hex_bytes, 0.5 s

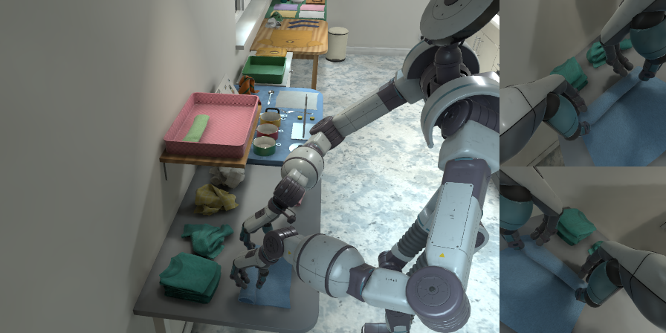R 21 1090 1112, 6 100 0, -100 6 -1, 24, tips 21 36 153, 30 80 155, 5 80 154. L -4 1093 950, 7 100 -2, 94 -7 -33, 24, tips 21 -36 153, 30 -80 155, 6 -81 154. Base. Camera 1892, -1 56 83, 100 1 0

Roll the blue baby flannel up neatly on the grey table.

7EC88182E86C81681CCA18008008008008008008008008007EB7748307B2815811CCC800800800800800800800800800800800800
